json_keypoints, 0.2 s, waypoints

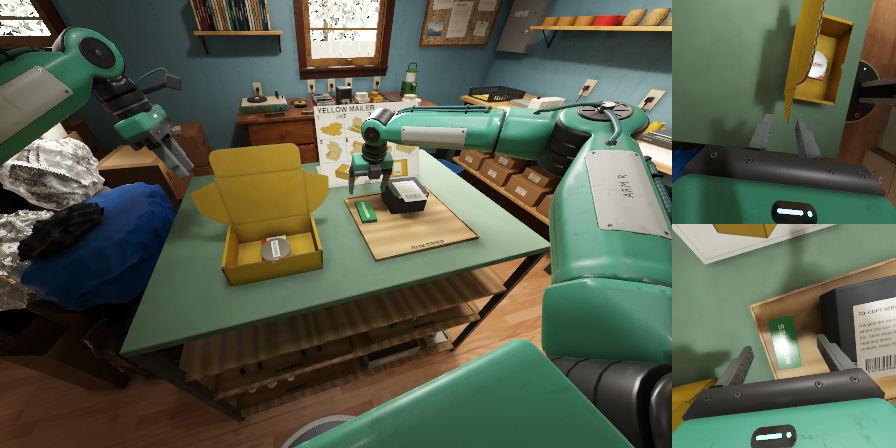R 680 -336 96, 20 -4 -98, -20 -98 0, 94. L 686 134 248, -7 -29 -96, -99 9 4, 35. Base. Head -20 41. Camera 135 -30 488, 70 -26 -66, -34 -94 0
{"right": {"points": [656.6, -330.5, 213.5, 691.6, -279.9, 95.9, 669.1, -391.3, 96.2]}, "left": {"points": [693.7, 168.1, 362.8, 658.4, 136.4, 249.2, 713.0, 131.2, 247.0]}, "base": [0.0, 0.0, 0.000], "head": [-0.350, 0.719]}

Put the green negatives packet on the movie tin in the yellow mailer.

{"right": {"points": [658.5, -330.2, 194.2, 692.8, -279.5, 76.4, 670.9, -391.1, 76.9]}, "left": {"points": [692.9, 167.8, 363.3, 658.2, 135.9, 249.6, 712.8, 131.2, 247.4]}, "base": [0.0, 0.2, 0.000], "head": [-0.348, 0.719]}
